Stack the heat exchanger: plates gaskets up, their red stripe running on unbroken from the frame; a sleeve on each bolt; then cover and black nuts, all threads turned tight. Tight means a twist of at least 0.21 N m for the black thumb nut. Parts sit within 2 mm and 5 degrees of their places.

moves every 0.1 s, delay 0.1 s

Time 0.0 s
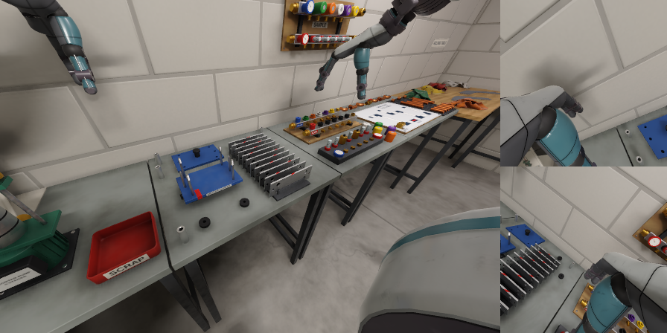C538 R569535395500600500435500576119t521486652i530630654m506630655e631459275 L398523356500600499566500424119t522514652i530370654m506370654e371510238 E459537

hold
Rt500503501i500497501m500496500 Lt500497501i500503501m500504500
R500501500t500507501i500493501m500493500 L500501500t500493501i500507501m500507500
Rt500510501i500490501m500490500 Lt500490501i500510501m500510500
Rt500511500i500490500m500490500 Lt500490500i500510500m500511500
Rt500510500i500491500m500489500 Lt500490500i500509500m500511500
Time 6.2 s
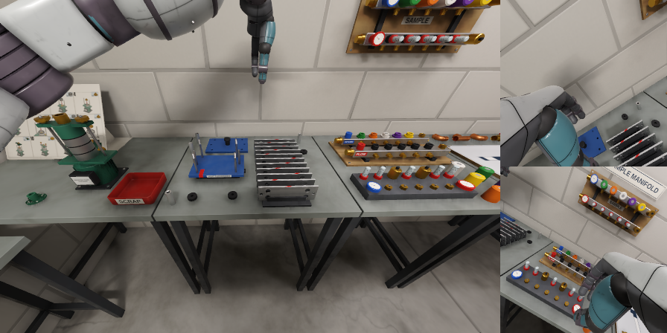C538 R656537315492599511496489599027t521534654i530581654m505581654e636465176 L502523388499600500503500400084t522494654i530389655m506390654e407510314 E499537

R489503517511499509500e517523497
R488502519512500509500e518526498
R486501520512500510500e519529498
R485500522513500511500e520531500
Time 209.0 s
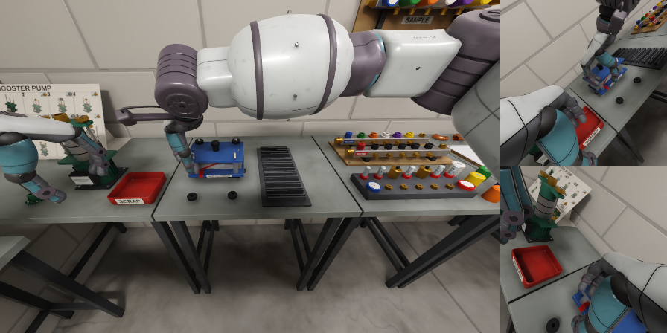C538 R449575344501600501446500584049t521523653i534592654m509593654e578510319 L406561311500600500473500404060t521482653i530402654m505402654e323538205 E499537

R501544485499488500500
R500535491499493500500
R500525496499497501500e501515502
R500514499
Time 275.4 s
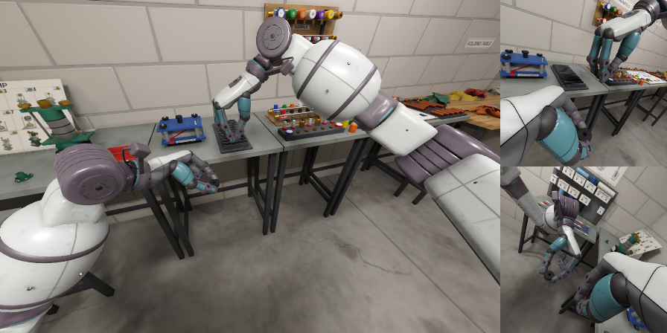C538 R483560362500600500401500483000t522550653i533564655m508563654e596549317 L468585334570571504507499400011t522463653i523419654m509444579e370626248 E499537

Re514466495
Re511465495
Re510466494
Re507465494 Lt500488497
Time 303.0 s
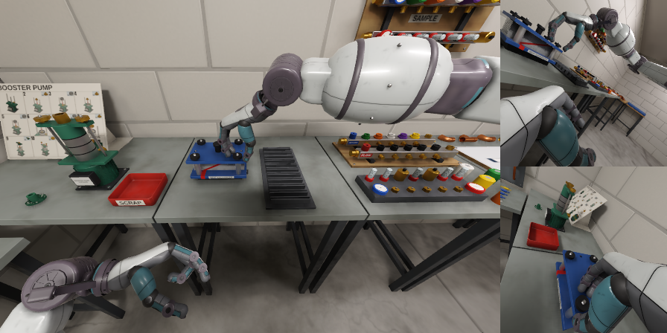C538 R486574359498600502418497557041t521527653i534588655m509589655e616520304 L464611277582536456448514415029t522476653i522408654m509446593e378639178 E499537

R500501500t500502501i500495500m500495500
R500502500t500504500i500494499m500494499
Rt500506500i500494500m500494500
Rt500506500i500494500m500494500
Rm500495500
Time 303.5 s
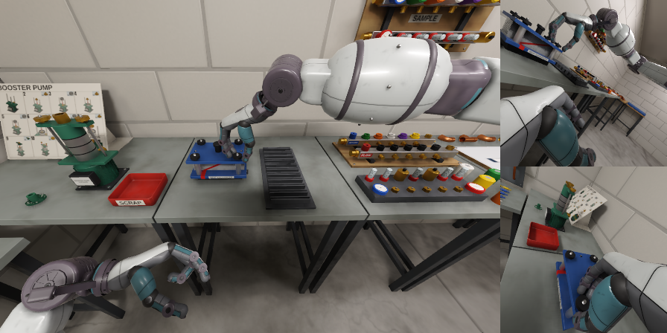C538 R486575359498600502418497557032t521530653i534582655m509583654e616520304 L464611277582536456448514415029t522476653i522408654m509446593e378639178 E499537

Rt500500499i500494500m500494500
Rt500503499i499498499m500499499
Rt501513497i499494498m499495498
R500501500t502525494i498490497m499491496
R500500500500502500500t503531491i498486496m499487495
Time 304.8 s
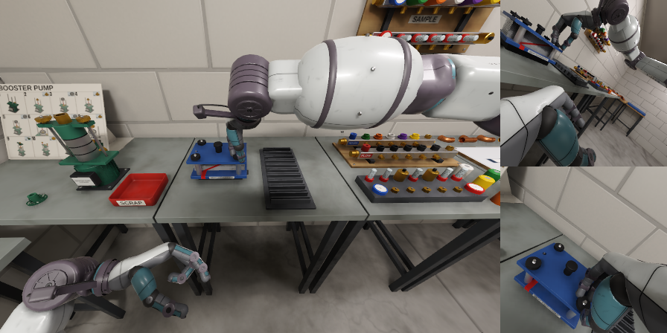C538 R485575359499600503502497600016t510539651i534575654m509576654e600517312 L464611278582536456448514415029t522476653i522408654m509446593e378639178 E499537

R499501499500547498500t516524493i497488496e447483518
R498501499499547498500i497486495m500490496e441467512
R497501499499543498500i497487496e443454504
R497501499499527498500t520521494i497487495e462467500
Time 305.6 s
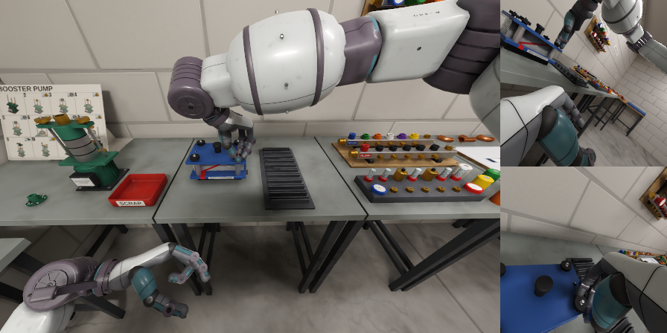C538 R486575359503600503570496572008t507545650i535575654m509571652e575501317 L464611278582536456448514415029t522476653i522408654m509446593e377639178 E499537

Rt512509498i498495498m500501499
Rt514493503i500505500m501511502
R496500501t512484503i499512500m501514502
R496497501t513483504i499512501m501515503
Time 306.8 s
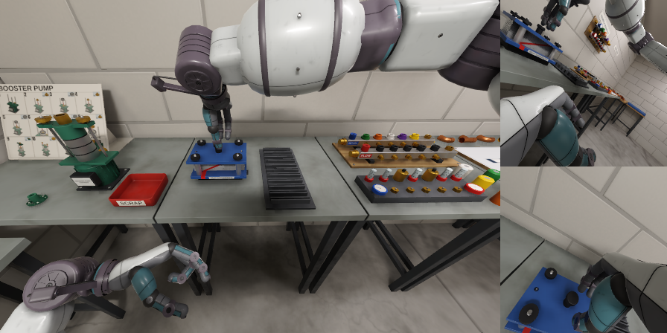C538 R469565370502600502496498600040t522528654i534588655m509588654e582502315 L464611278582536456449514415029t522476653i522408654m509446593e378639178 E499537

R471501520500456502500e509520504
R473503520501459502500e503519505
R475507518500462503500e498525508
R477512517500465503500e492531511
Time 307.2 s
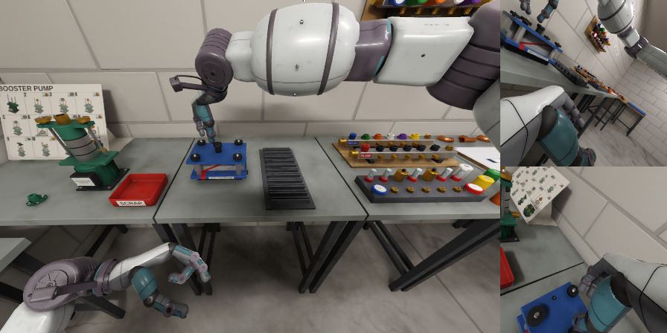C538 R459566378501600503444498583040t522528654i534588655m509588654e583507317 L464611278582536456448514415029t522476653i522408654m509446593e378639178 E499537

R481517515500470502500e489532511
R487520510500481502500
R494519504500492502500
R499510500
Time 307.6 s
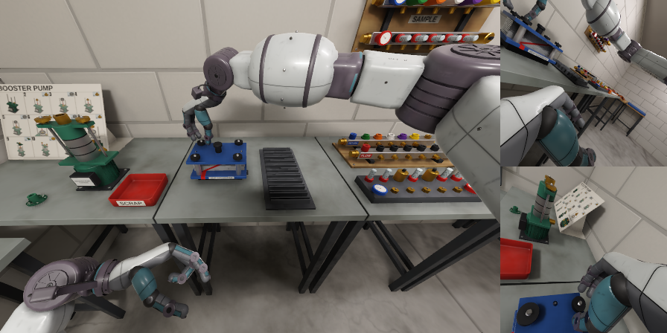C538 R452573383499600502418498557040t522528654i534588655m509588654e579519321 L464611278582536456448514415029t522476653i522408654m509446593e378639178 E499537

hold
hold
hold
R500502499t500503500i500497500m500498501
R500503498t500506500i500494500m500495501
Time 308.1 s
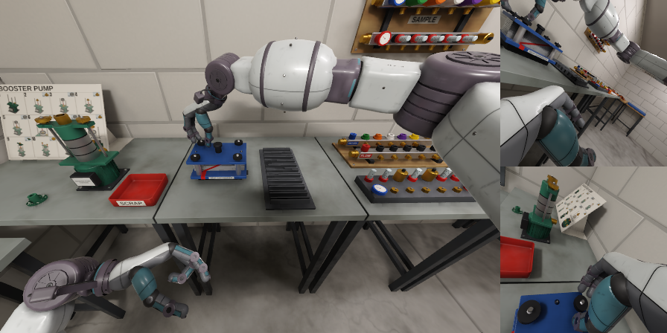C538 R451575383498600502418497557040t521528654i534588655m509588654e579522321 L464611278582536456448514415029t522476653i522408654m509446593e378639178 E499537

R499503498i500494500m500495500
R499503499t501506500i500494500m500494500
Rt501506500i500494500m500494500
Rt501506500i500497500m500494500
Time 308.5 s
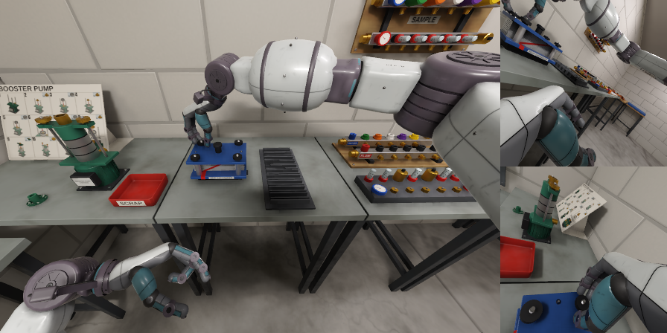C538 R451575382498600502418497557027t521533654i534580655m509581655e579522321 L464611278582536456448514415029t522476653i522408654m509446593e378639178 E499537

Rt501507499i500499499m500498499
Rt500507499
Rt501511497i499492498m499494497
R500503500500502500500t502521494i498487497m499488496
R500503500500514500500t503528490i497483495m499484494
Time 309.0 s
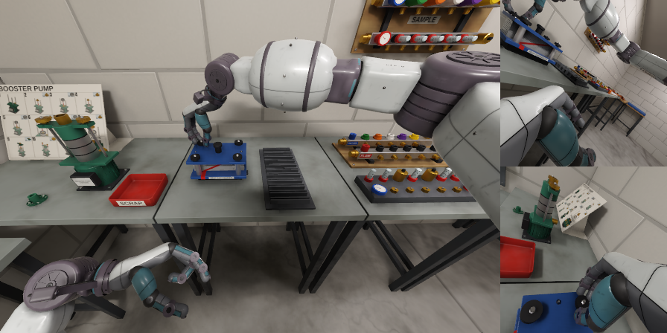C538 R451575382498600502418497557022t521537653i534579655m509579654e579522321 L464611278582536456448514415029t522476653i522408654m509446593e378639178 E499537

R499502500501527500500e495486499 Le499500500
R499502500501535500500
R500502500500538500500t506527491
R500502501500541499500t510527491e471478501
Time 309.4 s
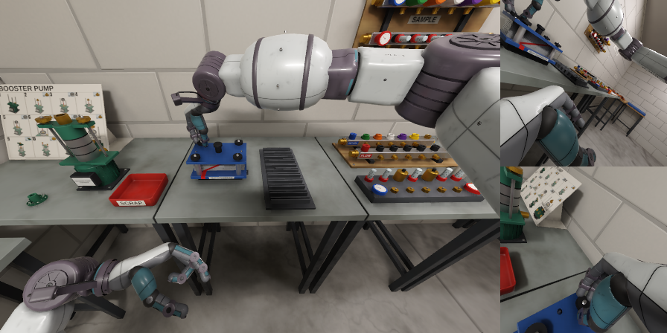C538 R451575382498600502453498588018t514539652i534575654m509579655e575515321 L464611278582536456448514415029t522476653i522408654m509446593e378639178 E499537

R501502501501544499500
R500502500501547499500t515526492m499485494e455483502
R500502501501548499500
R498502500500547498500t518525492e445492501
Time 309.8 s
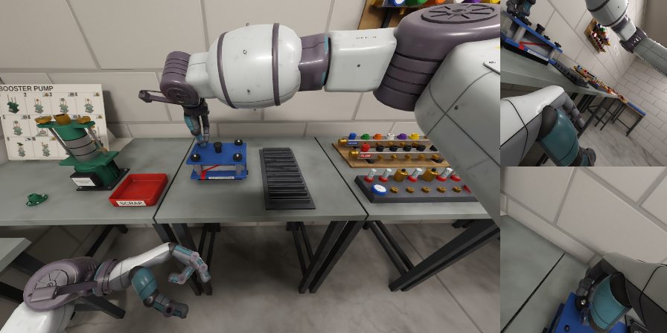C538 R451575382499600503509498600015t511540651i534577654m509574653e563509322 L464611278582536456448514415029t522476653i522408654m509446593e378639178 E499537

R497502500500547498500t520525492i497484495m500492496
R495501500501544498500t513523493i498486496
R494501500501528498500t514524492i497484495m500495498
R494501501500511499500
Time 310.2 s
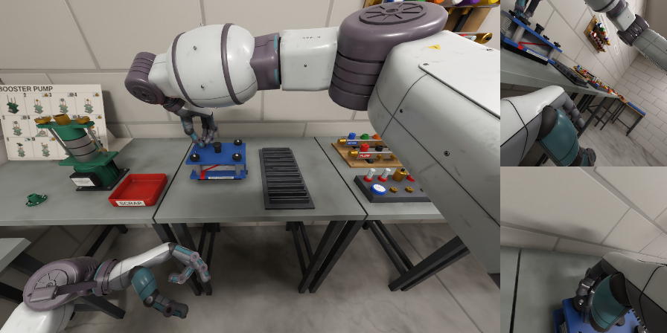C537 R452575382502600503567497574007t508545650i534576655m509568651e542509323 L464611278582536456448514415029t522476653i522408654m509446593e377639179 E499537

hold
hold
R494500502t515520495i497485495
R494499502t513512498i498492497m500501500
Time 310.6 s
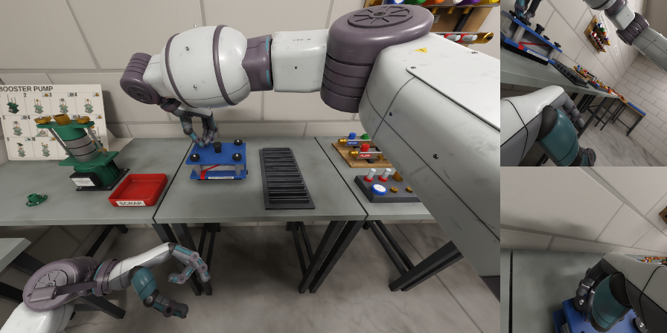C538 R452575382503600503570496571005t507546649i534576655m509568651e538510322 L464611278582536456448514415029t522476653i522408654m509446593e377639179 E499537

Rt514495502i499503499m500512502
R494498502t512483504i500510500m500513503
R496491502500498500500t513482503i500511500m500515503e500491497
R502484502500494500500t511486502i500510500m500511502
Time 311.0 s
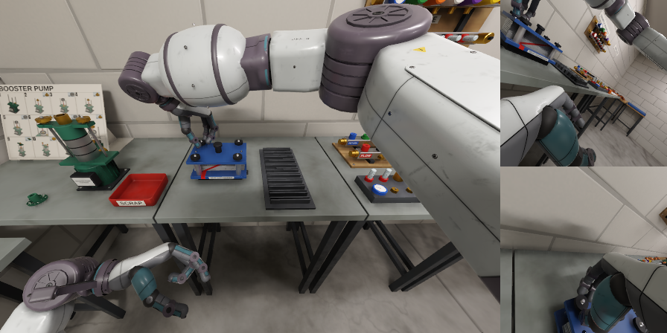C538 R451574382502600502570496571026t516535653i534583654m509580654e538510322 L464611278582536456448514415029t522476653i522408654m509446593e378639178 E499537

R514479500500481500500t505494500i500504500
R524481500499467501500t501499500e560485496
R531487501499458501500t499502500i500499500e576492494
R534493501500453501500e583504492
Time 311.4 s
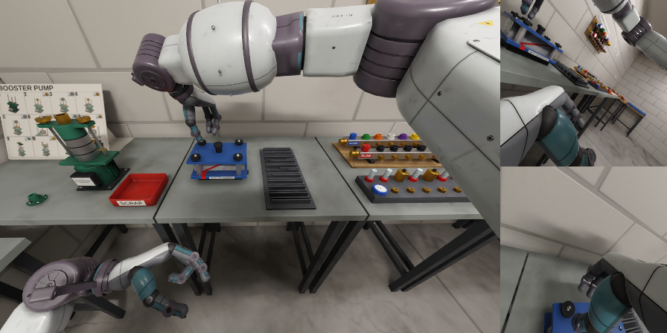C538 R459566382502600503533497594042t522527653i534589655m509589655e559503320 L464611278582536456449514415029t522476653i522408654m509446593e378639178 E499537

R534498501500452501500e585513488
R533499500499452501500e577520486
R530501500499456501500e564517484
R528502501500460502500e551517485
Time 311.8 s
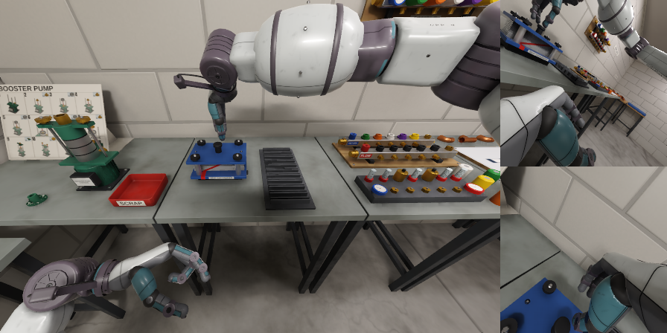C538 R473566383501600503465497594041t521528653i534589654m509589655e590509314 L464611278582536456449514415029t522476653i522408654m509446593e378639178 E499537

R525504501499463502500e541522488
R524509501499466501500e533527491
R522514502499469501500e525529494
R515518502499478501500
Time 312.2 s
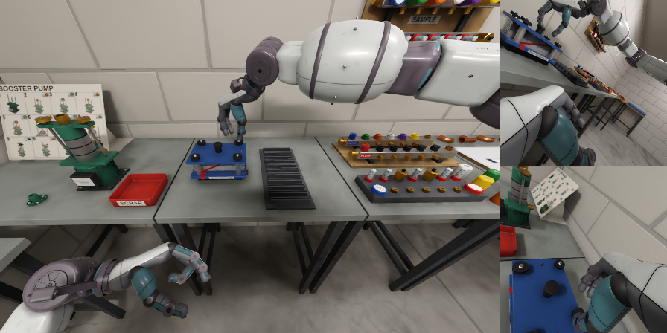C538 R483569383499600503424498564041t521528653i534589654m509589655e605519310 L464611278582536456449514415029t522476653i522408654m509446593e378639178 E499537

R507519501499489501500
R501513499
hold
R500500500500500500500
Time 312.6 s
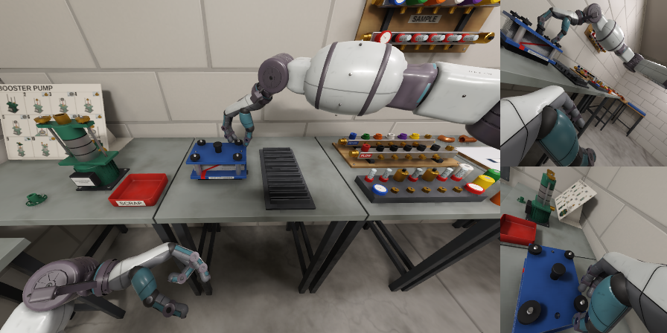C538 R485575383498600502418497557041t521528653i534589654m509589655e606524310 L464611278582536456448514415029t522476653i522408654m509446593e378639178 E499537

hold
R500501500t500501500i500499500m500498500
R500501499t500505500i500495500m500494500
R500502498
R500502498t500505500i500495500m500494500
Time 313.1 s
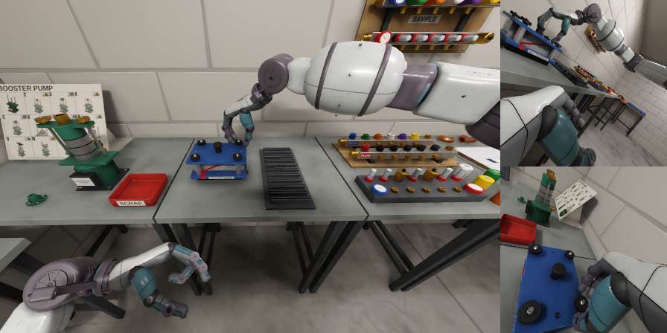C538 R485575383498600502418498557037t521529653i534587655m509586655e606524311 L464611278582536456448514415029t522476653i522408654m509446593e378639178 E499537

Rt501505500i500495500m500494500
Ri500495500m500494500
Rt501505500i500495500m500499499
Rt500505500i500499500
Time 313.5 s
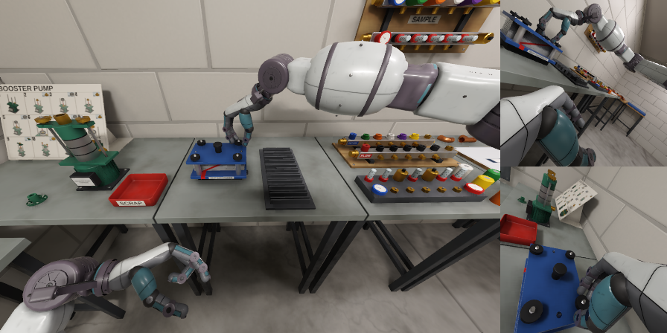C538 R485575382498600502418498557026t521534653i534581655m509580655e607524310 L464611278582536456448514415029t522476653i522408654m509446593e378639178 E499537

Rt500502500i500501500
Rt501509497i499495498m500493498
R500502500500501500500t502519494i498489497m500488496
R500502500500513500500t503527490i498485495m499485494
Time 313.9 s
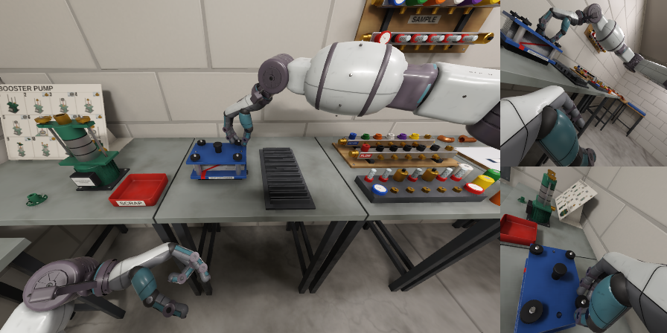C538 R485575382498600502418498557022t521537653i534579654m509579654e607524310 L464611278582536456448514415029t522476653i522408654m509446593e378639178 E499537

R500501500500526500500t503526491i498486496m499486495
R499501500501534500500e496486500
R499501500501537500500t506525492
R500501501501539500500t508525492
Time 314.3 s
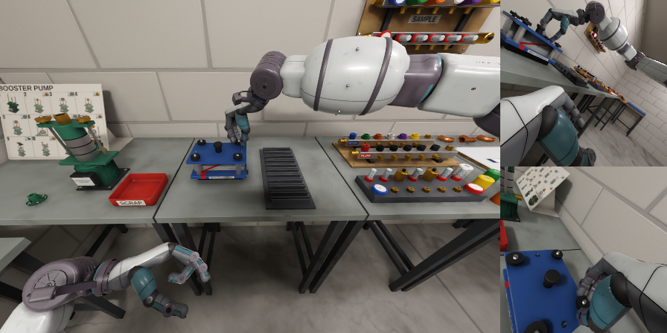C537 R485574382499600502446497584019t516539652i534577654m508578654e606519310 L464611278582536456448514415029t522476653i522408654m509446593e378638179 E499537

R500501501501542499500e473481509
R500501500500545499500t511525492
R499501500500547499500e456483514
R499501501500547498500t514524492m500487494
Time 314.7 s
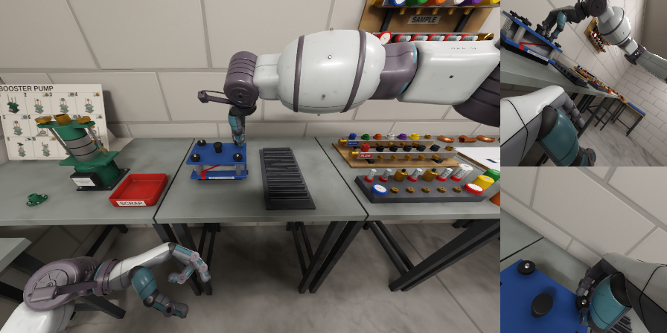C538 R485575382499600503505497600017t514539652i535576654m508577654e595513314 L464611278582536456448514415029t522476653i522408654m509446593e378639178 E499537

R500501501500547498500e447492515
R498501500500546498500t517525492i497487495
R497501500500532498500t518524492i497486495m500493497
Rt511522493i498488496
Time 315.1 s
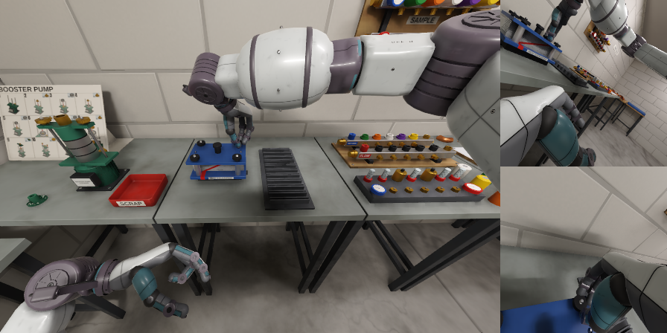C537 R486576382501600503566497575011t511542651i534577654m508569651e576511320 L464612278582536456448514415029t522476653i522408654m509446593e378639179 E499537

R496500502500503499500
hold
Rt512519495m499494498
Rt505508499i499495499m500497499
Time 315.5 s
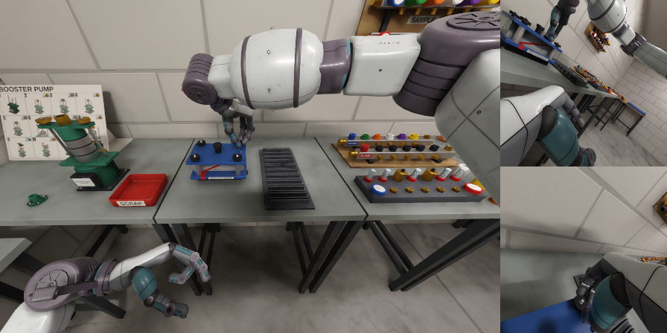C538 R486576382503600503570496571010t509543650i535577654m508570651e572511321 L464612278582536456448514415029t522476653i522408654m509446593e378639178 E499537

R496499502t500499500i500501500m501500500
Rt501499500m501501500
R496499502t502499500i500501500
R495493501499499500500i500501500m500501500e496494499
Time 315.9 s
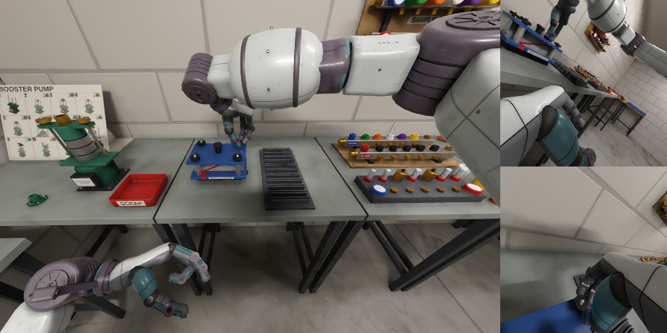C538 R486575382503600503570496571013t508541650i535579654m509571652e572511321 L464612278582536456448514415029t522476653i522408654m509446593e378639178 E499537

R493484500499496500500t502498500i500502500m500502500e499489497
R486478494500484501500t504493501i500506500m500508500e507485494
R477478486500469501500t507489502i499509500m500512500
R473486480499459500500t508490502m500512502
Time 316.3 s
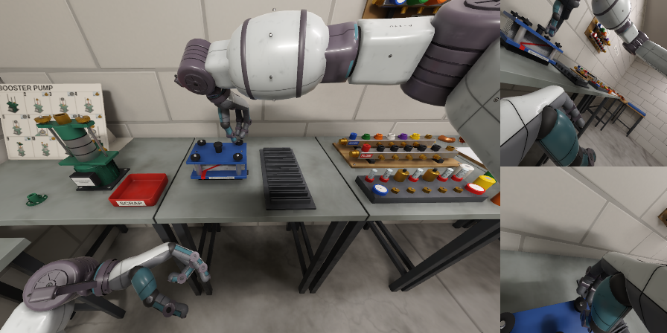C538 R482568380502600503558496582023t511537651i535583654m509578652e573506319 L464611278582535456448514415029t522476653i522408654m509446593e378638178 E499537

R471491478499453500500t507494502i499503500e527500493
R470499478499451501500t505497501m500503501e528506494
R468500477500451502500e525512496
R468502477499451501500e521519499
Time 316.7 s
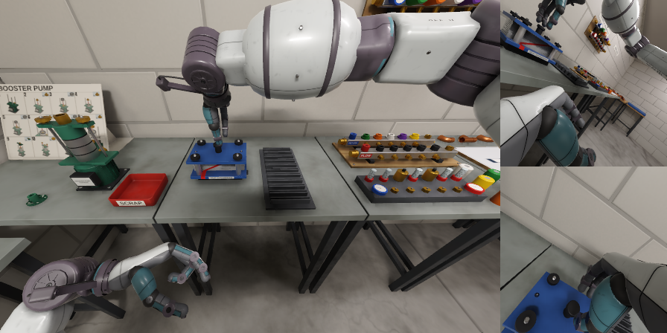C538 R467566370501600503484497599039t520528653i534588654m509588654e584507316 L464611278582536456449514415029t522476653i522408654m509446593e378639178 E499537

R469502478499451501500e515522501
R470508479499453502500e510525503
R473513481499458502500e502529506
R481517488499471502500e499526506
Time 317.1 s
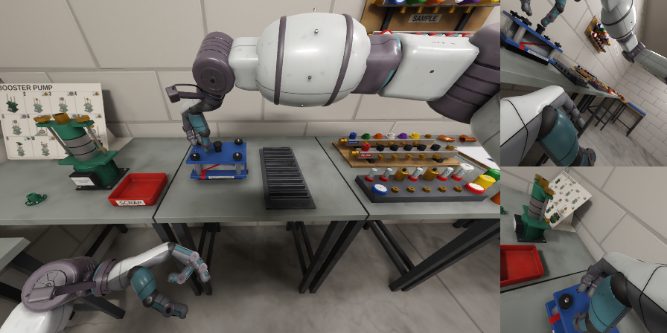C538 R454569361500600502426498567039t521528653i534588654m509588654e587517318 L464611278582536456448514415029t522476653i522408654m509446593e378639178 E499537

R491519495500485502500e501517503
R498515498e503511501
hold
hold
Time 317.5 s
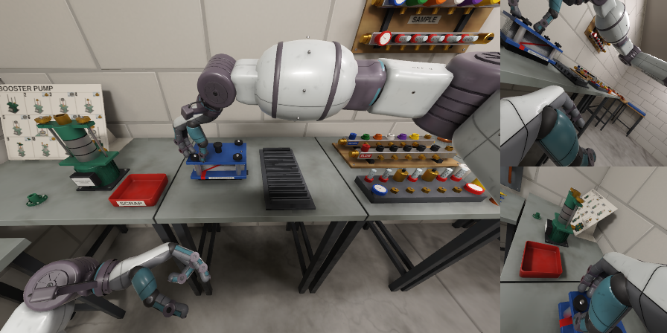C538 R452575359498600502418497557039t521528653i534588654m509588654e587522319 L464612278582536456448514415029t522476653i522408654m509446593e378639178 E499537

Rt501499500
hold
R499501500t500504500i500497500m500497500
R499502498i500495500m500496500
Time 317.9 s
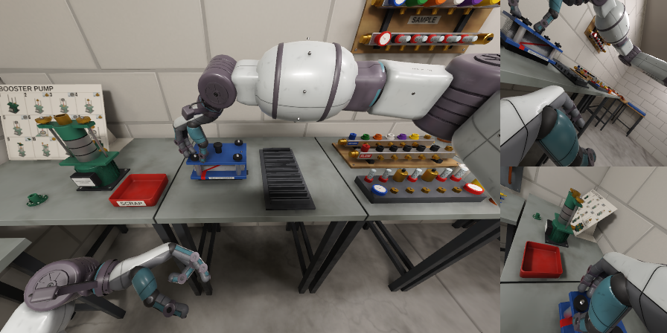C538 R452575359498600502418497557039t521528653i534587654m509588654e587522319 L464612278582536456448514415029t522476653i522408654m509446593e378639178 E499537

R500502497m500495500
Rt501504500i500495500m500495500
Rt501504500i500495500m500495500
Ri500495500m500495500
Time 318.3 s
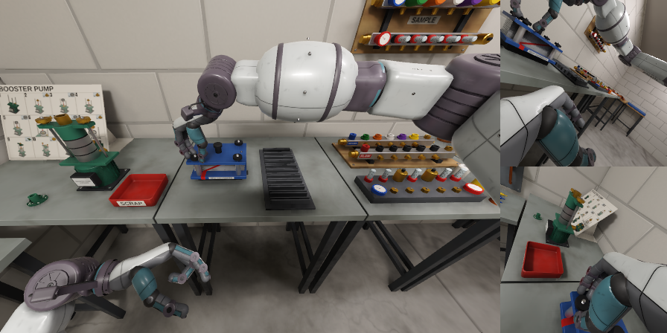C538 R452575359498600502418497557029t520532653i534581655m509581654e587522319 L464612278582536456448514415029t522476653i522408654m509446593e378639178 E499537

Rt501504500i499500500m500495500
Rt501505500i500501500m500501500
Rt501505500m500501500
Rt501506500
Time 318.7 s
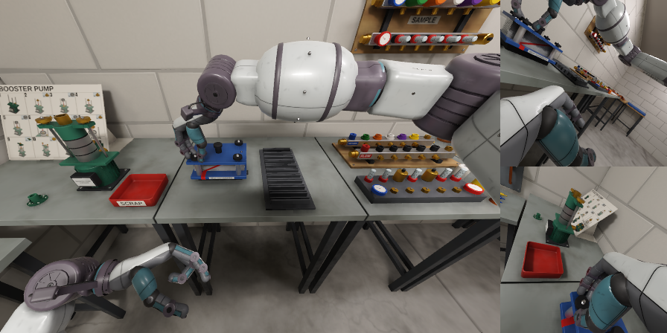C538 R452575359498600502418497557025t521535653i534581655m509580655e587522319 L464612278582536456448514415029t522476653i522408654m509446593e378639178 E499537

R499502500500508500500t501505499i500497499m500497499e499503501
R499502500500524500500t502515496i499491498m500491497
R499502500500536500500t503524492i498487496m499487495
R498502500500542500500t504526491i498487496m499487495
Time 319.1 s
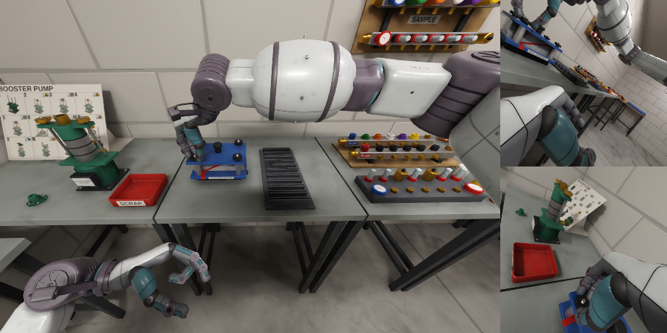C538 R452575358499600502439498579020t518538653i534578654m509578654e583520320 L464612278582536456448514415029t522476653i522408654m509446593e378639178 E499537

R498501500501545500500t506527491i498487497m499486495e464483506
R499501501501547499500t509526491
R499501501501548499500t512526491m499486494e448484506
R499501501501548498500i497489496
